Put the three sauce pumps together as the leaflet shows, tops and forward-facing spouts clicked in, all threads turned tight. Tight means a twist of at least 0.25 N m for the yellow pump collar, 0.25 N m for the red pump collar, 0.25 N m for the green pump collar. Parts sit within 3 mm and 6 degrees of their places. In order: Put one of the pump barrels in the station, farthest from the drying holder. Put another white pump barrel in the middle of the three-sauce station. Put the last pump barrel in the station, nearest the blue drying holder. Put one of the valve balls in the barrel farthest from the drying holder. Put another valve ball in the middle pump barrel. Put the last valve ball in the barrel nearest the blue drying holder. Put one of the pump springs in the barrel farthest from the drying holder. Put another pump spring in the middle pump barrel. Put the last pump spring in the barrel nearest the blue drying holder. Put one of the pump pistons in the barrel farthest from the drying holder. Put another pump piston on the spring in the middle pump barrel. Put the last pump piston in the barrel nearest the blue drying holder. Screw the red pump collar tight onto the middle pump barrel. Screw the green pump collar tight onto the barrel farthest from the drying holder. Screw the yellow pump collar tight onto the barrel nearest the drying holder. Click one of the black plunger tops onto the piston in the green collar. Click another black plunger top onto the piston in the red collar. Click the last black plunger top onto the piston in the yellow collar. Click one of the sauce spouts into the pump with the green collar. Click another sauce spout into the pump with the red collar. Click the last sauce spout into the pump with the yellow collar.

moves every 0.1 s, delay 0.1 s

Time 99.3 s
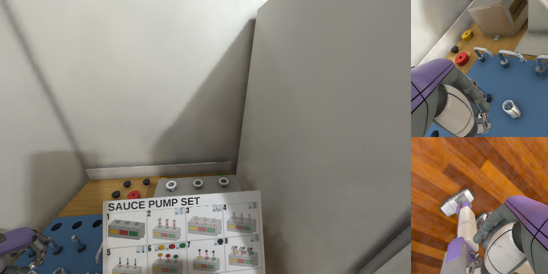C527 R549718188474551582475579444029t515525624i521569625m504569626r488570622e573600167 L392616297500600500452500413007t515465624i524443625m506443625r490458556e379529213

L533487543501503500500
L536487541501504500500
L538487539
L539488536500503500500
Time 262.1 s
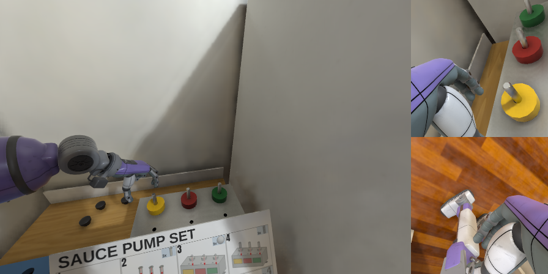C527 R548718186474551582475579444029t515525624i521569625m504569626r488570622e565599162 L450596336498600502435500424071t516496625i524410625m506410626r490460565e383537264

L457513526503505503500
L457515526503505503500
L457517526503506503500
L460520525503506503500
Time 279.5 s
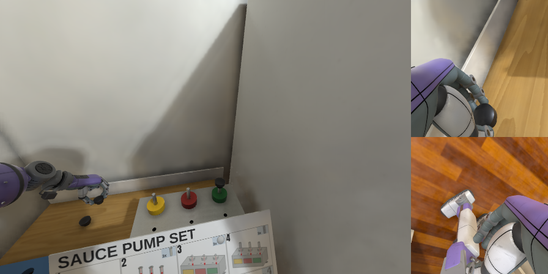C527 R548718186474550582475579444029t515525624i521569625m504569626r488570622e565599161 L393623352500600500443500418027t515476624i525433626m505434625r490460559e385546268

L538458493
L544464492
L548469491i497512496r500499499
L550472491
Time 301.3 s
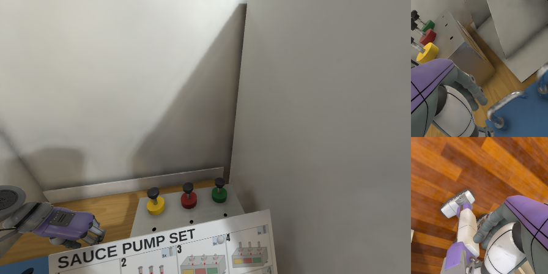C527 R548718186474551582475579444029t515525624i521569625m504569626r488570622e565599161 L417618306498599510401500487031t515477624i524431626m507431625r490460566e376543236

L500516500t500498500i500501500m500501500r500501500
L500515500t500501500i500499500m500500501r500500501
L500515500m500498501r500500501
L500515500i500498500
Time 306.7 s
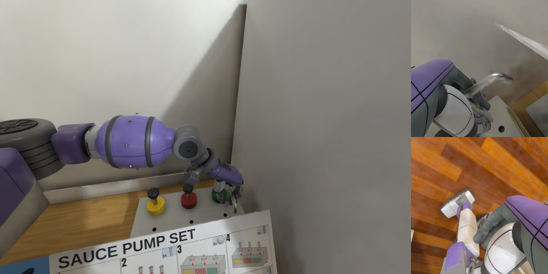C527 R548718186474551582475579444029t515525624i521569625m504569626r488570622e565599162 L520590320500600500401500488007t515465624i525442625m505444625r490457555e424535303

L499505500500497499500e498498499
L498511501500495498500
L498517501500493498500
L498520500500494498500i496516493m500510495
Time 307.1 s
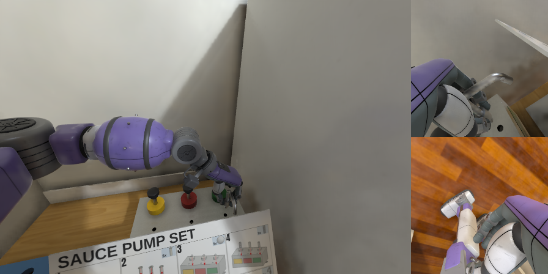C527 R548718186474551582475579444029t515525624i521569625m504569626r488570622e565599162 L520592320501600500401501484007t515465624i525442625m505444625r490457555e423535303

L499518500500496499500
L500514500
L500508500
L500504500
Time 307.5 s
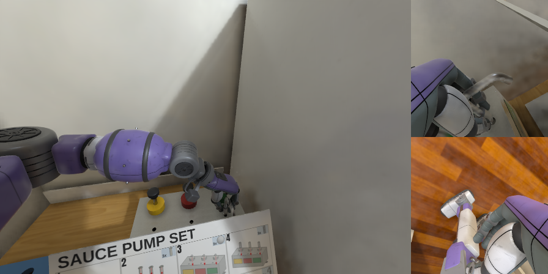C527 R548718186474551582475579444029t515525624i521569625m504569626r488570622e565599161 L519600320503600500403503477007t515465624i524441625m506444625r490457555e422539303

hold
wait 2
L500500500
L500502500
L500504500
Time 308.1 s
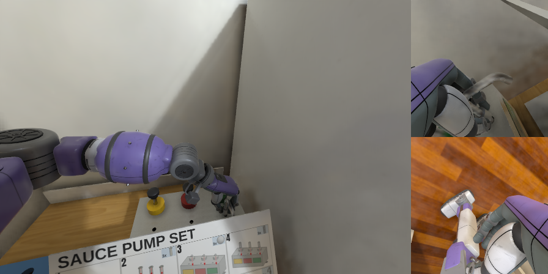C527 R548718186474551582475579444029t515525624i521569625m504569626r488570622e565599161 L519601320503600500403503477007t515465624i524441625m506444625r490457555e422540303

L500505500
L500504500
L500500500
L500500500500500500500
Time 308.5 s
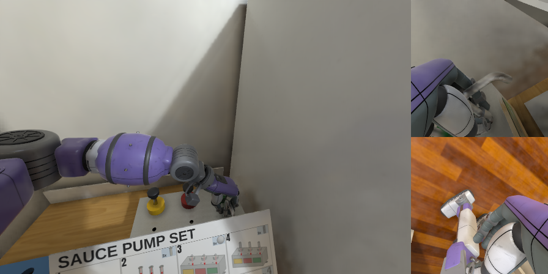C527 R548718186474551582475579444029t515525624i521569625m504569626r488570622e565599162 L520602320503600501403503477007t515465624i524441625m506444625r490457555e422541303

L500500500
hold
hold
hold
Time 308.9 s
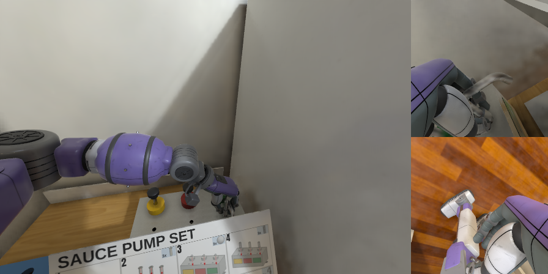C527 R548718186474551582475579444029t515525624i521569625m504569626r488570622e565599161 L520602320503600501403503477007t515465624i524441625m506444625r490457555e422540303

L500498500
L500497500
L500496500i496517493
L500496500
hold
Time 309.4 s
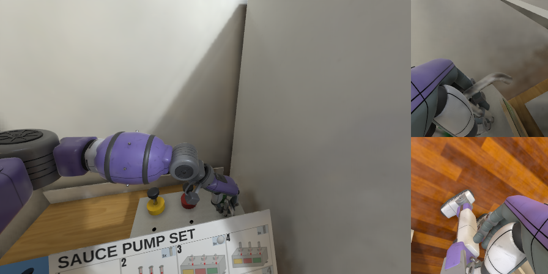C527 R548718186474551582475579444029t515525624i521569625m504569626r488570622e565599161 L519601320503600501403503477008t515465624i523441626m505444625r490457555e422540303

hold
Lt501484494i499514494m501506497
hold
hold
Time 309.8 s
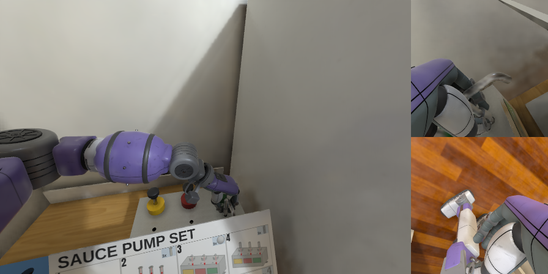C527 R548718186474551582475579444029t515525624i521569625m504569626r488570622e565599161 L519600320503600501403503477008t515466624i523441625m506444625r490457555e422540303

L501501500i497513495m500506497
L503502501
L503503501
L501504500
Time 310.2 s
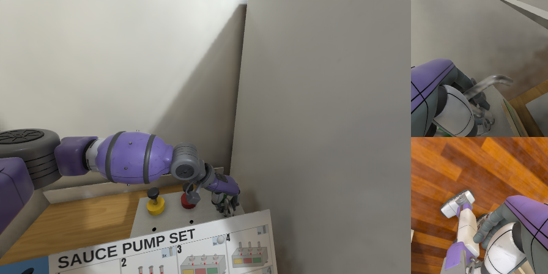C527 R548718186474551582475579444029t515525624i521569625m504569626r488570622e565599161 L520601320503600501403503477008t515466624i524442625m506444625r490457555e422540303

L500504500
L500504500
L500504500
L500505499
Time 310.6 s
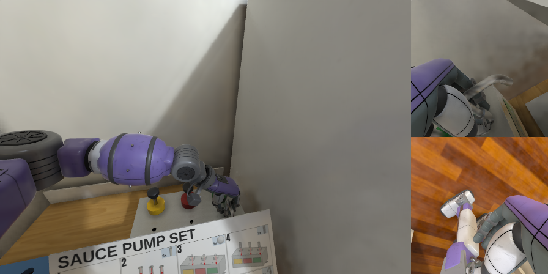C527 R548718186474551582475579444029t515525624i521569625m504569626r488570622e565599161 L520603321503600501403504477008t515466624i524442625m506444625r490457555e423541303

L500505499
L500504499
L500503500t502481493i497515494m500507496
Lt503478492i497516493m500509496
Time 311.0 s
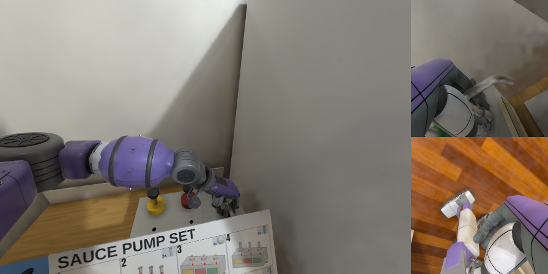C527 R548718186474551582475579444029t515525624i521569625m504569626r488570622e565599161 L520604320503600501403504477008t515466624i524442625m506444625r490457555e423542303

Lt503480493i497515494m500508497
L500499499t502483494i496514494m500506497
Lt502484495i496513495
L500501499t503482494i496514494m499507497
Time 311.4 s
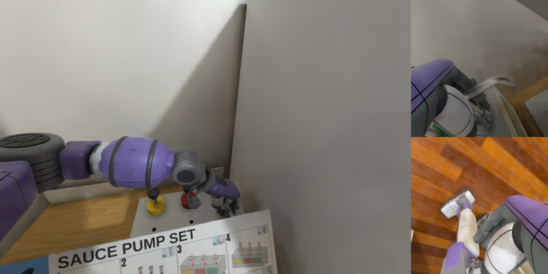C527 R548718186474551582475579444029t515525624i521569625m504569626r488570622e565599161 L520605320503600501403503477008t515466624i524442625m507443625r490457555e423542303

L500502499t503479493i497515494m499508497
L500503499t503481493i497514494m500507497
L500503500t503483494i497513495
L499504500t503482494i497514495
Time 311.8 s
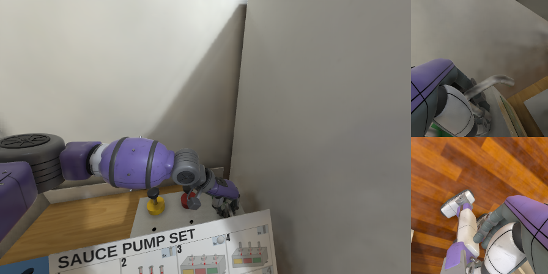C527 R548718186474551582475579444029t515525624i521569625m504569626r488570622e565599162 L520605320504600501403504477008t515466624i524442625m506444625r490457555e423543303

Lt503479492i497515494m500508496
Lt504477491i497517493m500509496
Lt504476490
hold
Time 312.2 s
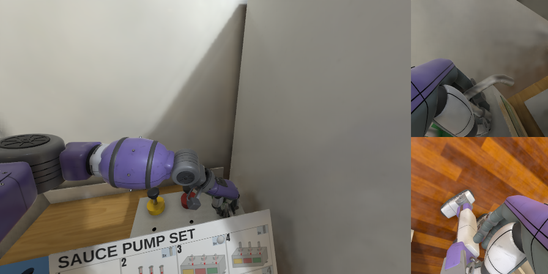C527 R548718186474551582475579444029t515525624i521569625m504569626r488570622e565599162 L520605321504600501403504477008t515466624i524442625m506444625r490457555e423543303

L500504499
L500506499
L499507499
L499508499
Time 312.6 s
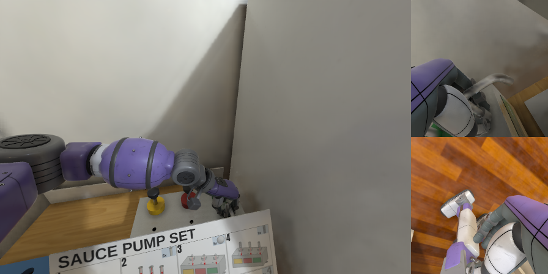C527 R548718186474551582475579444029t515525624i521569625m504569626r488570622e565599162 L520605321504600501403504477008t515465624i524442625m506444625r490457555e423543303

L499509499
L499510499
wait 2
L499505499t502488496i498509497m500505498
L499502499t500499500i500501500m500501500
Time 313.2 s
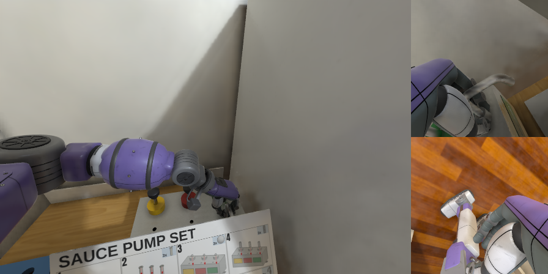C527 R548718186474551582475579444029t515525624i521569625m504569626r488570622e566599162 L520606321504600502403505477008t515466624i524442625m506444625r490457555e423543303

L500500499t500501500i500499500m500499500
Lt500501500i500498500m500498500
L500500499t500502500m500497500
L500498499t500502500i499498500m500497500
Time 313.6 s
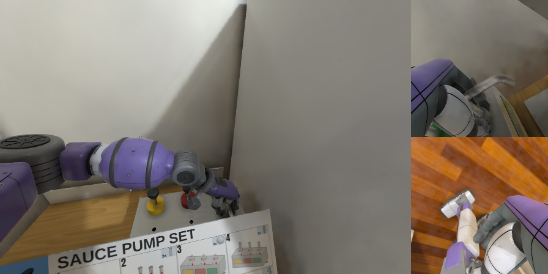C527 R548718186474551582475579444029t515525624i521569625m504569626r488570622e565599161 L520605320503600501403504477012t515468624i524440626m506443625r490457555e423543303

L500494499t500509500i500491499m500488500r500502504
L500488500t500507500m500488499r500503506
L500477500i500494500m500492500r500503507e497485499
L499468500t500501500m500499500r500501506
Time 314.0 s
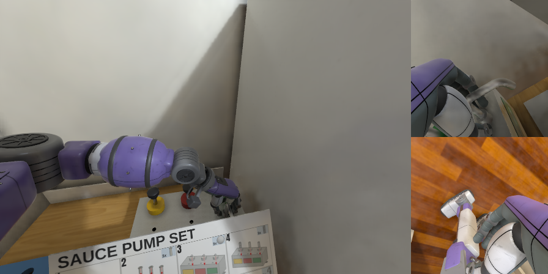C527 R548718186474551582475579444029t515525624i521569625m504569626r488570622e565599161 L520603320503600501403504477027t515474624i524432625m506432625r490459559e423542303

L498466500r500500505
L495470499i500501500
L484476496
L470485492
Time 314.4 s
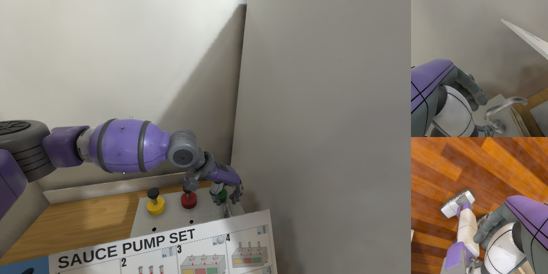C527 R548718186474550582475579444029t515525624i521569625m504569626r488570622e565599161 L519590320503600501403504477030t515476624i524431626m506431625r490460565e421535302

L457493489501500501500e463496476
L450499487501501501500
L448505486
L448508485500501501500
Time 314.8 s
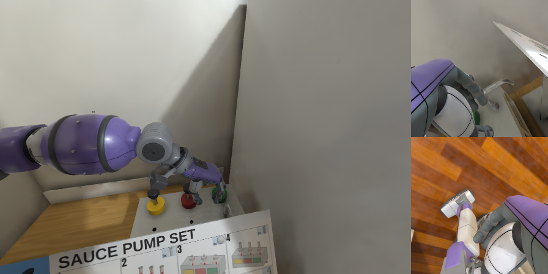C527 R548718186474550582475579444029t515525624i521569625m504569626r488570622e565599162 L503586316503600502403503478029t515475624i524431625m506431625r490460566e406534293

L447510484501502501500
L448510483501502501500
L449511483
L449512483500501502500
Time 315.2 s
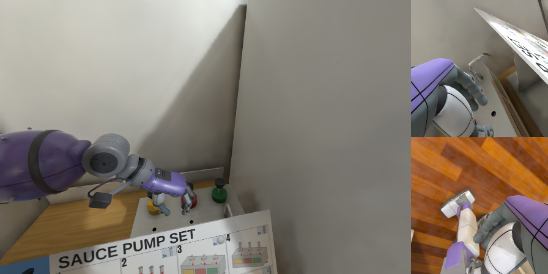C527 R548718186474550582475579444029t515525624i521569625m504569626r488570622e565599162 L481589310503600504402503480029t515475624i524431625m506431625r490460566e389538275

L449512483501502502500
L449512482
L449512480501501501500e486506443
L451513479501502502500e491507446
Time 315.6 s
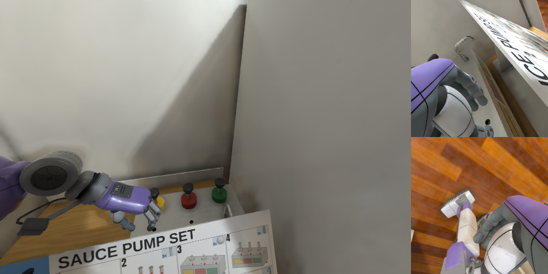C527 R548718186474550582475579444029t515525624i521569625m504569626r488570622e565599162 L460594303501600505402502481029t515475624i524431625m506431625r490460566e378541252

L453514479501502502500e495507449
L453516478501502501500e500505450
L456521477501502501500e503504455
L458527475501502502500e505503458
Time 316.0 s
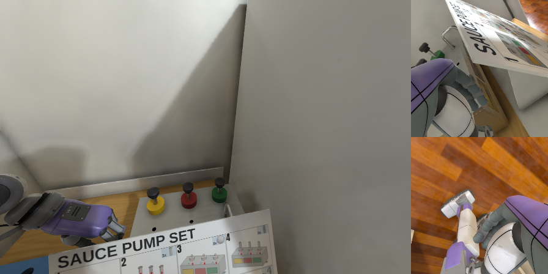C527 R548718186474551582475579444029t515525624i521569625m504569626r488570622e566599161 L439600295500600508401501484029t515475624i524431625m506431625r490460566e376543229

L466533478501502502500e505503470
L473540480501501502500
L483541486501501501500
L490541491
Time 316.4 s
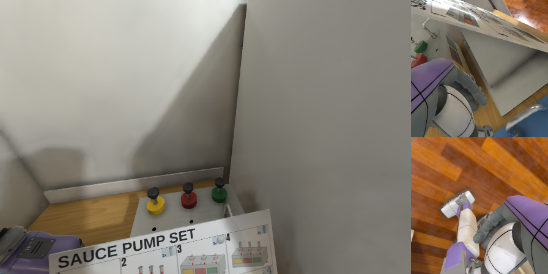C527 R548718186474551582475579444029t515525624i521569625m504569626r488570622e565599161 L424613286499600510401500486029t515475624i524431625m506431625r490460566e378545215

L495536496
L498528498
L499518499e498506506
L500511500
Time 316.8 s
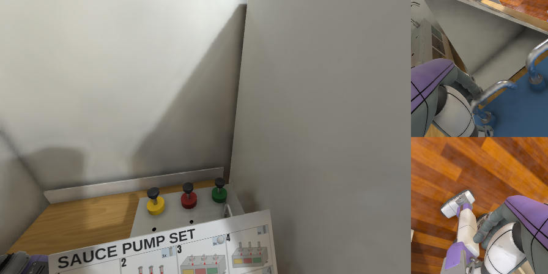C527 R548718186474551582475579444029t515525624i521569625m504569626r488570622e566599161 L421628283499600510401500487029t515475624i524431625m506431625r490460566e377545218

L500505501
hold
L500500500
hold
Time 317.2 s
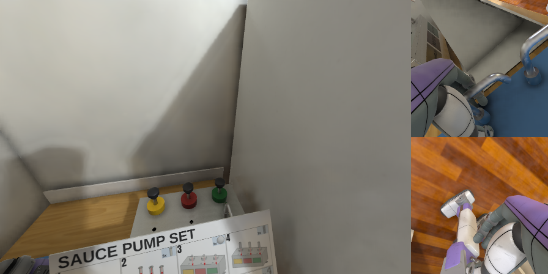C527 R548718186474551582475579444029t515525624i521569625m504569626r488570622e565599162 L421631283498599510401500487029t515475624i524431625m506431625r490460566e377547219

Lt500499501i500503500m500502501
Lt500496501i500505500m500504501
Lt500496500i500505500m500505500
Lt500494500i500506500m500506500
Lt500495500i500505500m500506500
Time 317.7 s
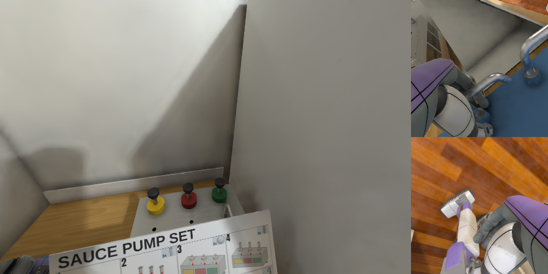C527 R548718186474551582475579444029t515525624i521569625m504569626r488570622e565599162 L421631283498599510401500487021t515472625i524436626m506435626r490460566e377547219

Lt500496500i500506500m500506500
Lt500495500i500506500m500503500
Lt500495500i500506500m500500499
Lt500494498i499503499m500504498
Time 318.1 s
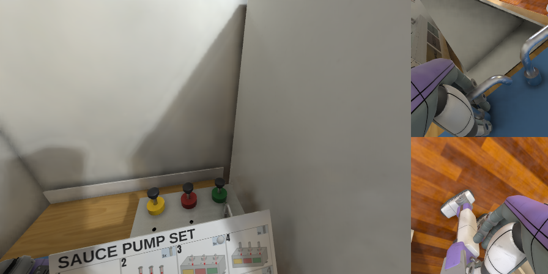C527 R548718186474551582475579444029t515525624i521569625m504569626r488570622e565599162 L421631283498599510401500487012t515468625i524442626m506440626r490460566e377547219

Lt502484495i498507497m499510496r500500498
Lt502481492i498508495m499512495r500500497
Lt502482493i498509496
L500499500t502481493i498510496m500511495r500500497
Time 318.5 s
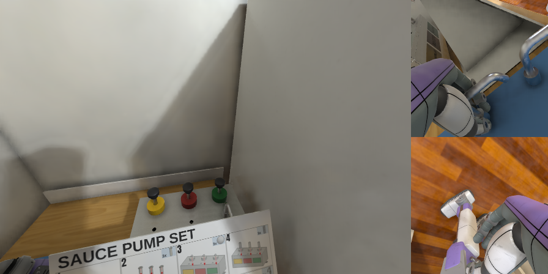C527 R548718186474551582475579444029t515525624i521569625m504569626r488570622e565599162 L421631283498599510401500487008t515466624i524443625m506441625r490460564e377547219

L500495500m500512495r500500497
L500488500t501481493
L499477501t501480493r500500497
L499467504
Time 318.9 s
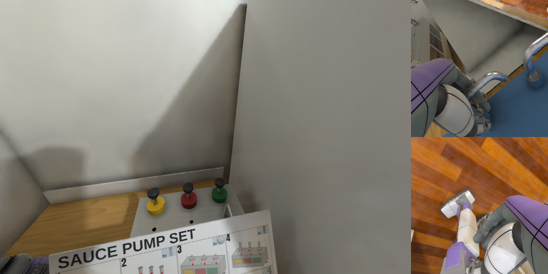C527 R548718186474551582475579444029t515525624i521569625m504569626r488570622e565599162 L421628283498599510401500487008t515466624i524444625m506441626r490460560e377546217

L498459512499500500500t502477491i497511496m499514494r500499497
L499456520498500500500t502474489i497513495m499515493e498498508
L507462526e497501522
L517470529498500499500r500499499
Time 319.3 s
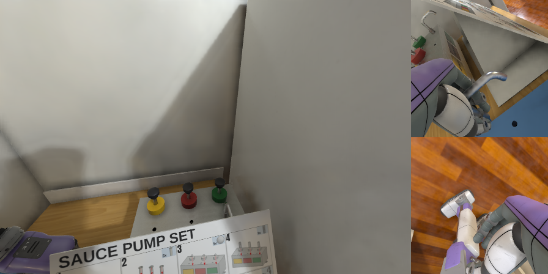C527 R548718186474550582475579444029t515525624i521569625m504569626r488570622e565599162 L421612289498600509401499487007t515465624i524444625m505442626r490459557e377545217

L530476529497500499500
L539480527497500500500
L546484524498500500500r500499499
L548486521499500499500
